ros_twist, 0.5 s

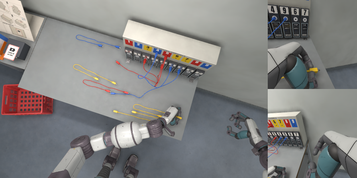R 650 -402 264, -8 59 -80, 100 5 -7, 13, tips 24 35 133, 26 82 135, 9 54 92. L 594 -198 21, 9 -59 -80, -99 -14 0, 2, tips 25 -40 133, 27 -70 135, 9 -55 80. Base. Camera 463 57 1286, 14 7 -99, 43 -90 -1

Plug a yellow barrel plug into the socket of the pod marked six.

right_twist: {linear: {x: 0.000, y: 0.000, z: 0.000}, angular: {x: 0.00, y: 0.00, z: 0.00}}
right_gripper: {position: 0.013}
right_thumb: {thumb_x: 0.000, thumb_y: 0.000, thumb_z: 0.000}
right_index: {index_x: 0.000, index_y: 0.000, index_z: 0.000}
right_middle: {middle_x: 0.000, middle_y: 0.000, middle_z: 0.000}
left_twist: {linear: {x: 0.000, y: 0.000, z: 0.025}, angular: {x: 0.00, y: 0.01, z: 0.01}}
left_gripper: {position: 0.000}
left_thumb: {thumb_x: 0.000, thumb_y: 0.000, thumb_z: 0.000}
left_index: {index_x: 0.000, index_y: 0.000, index_z: 0.000}
left_middle: {middle_x: 0.000, middle_y: 0.001, middle_z: 0.005}
cmd_vel: {linear: {x: 0.000, y: 0.000}, angular: {z: 0.000}}
